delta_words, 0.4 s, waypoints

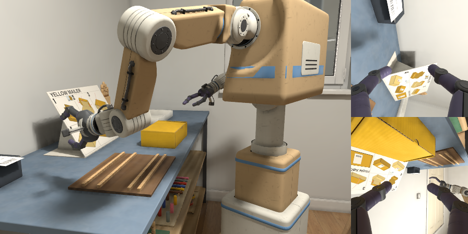R 70 180 1349, -75 43 -51, 56 0 -83, 60, tips 0 -38 146, 0 38 146. L -332 189 828, -76 23 61, -25 -97 5, 61, tips 0 40 146, 0 -38 146. Base. Camera 362, 0 18 98, 100 1 0

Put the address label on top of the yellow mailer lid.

R left 1 close 1i500500500 L left 1 down 1 open 1t500500500i500500500 B459577448
